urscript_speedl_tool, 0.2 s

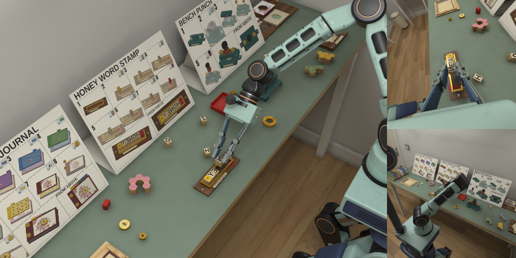R 96 1098 947, -42 69 -59, -81 0 58, 23. Base. Camera 1175, 1 72 69, 100 -1 0

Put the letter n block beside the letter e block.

speedl(in_tool([-0.009, -0.001, 0.023, 0.00, 0.00, 0.00]), a=5)
rq_move(231)
set_base([0.000, 0.000, 0.00])
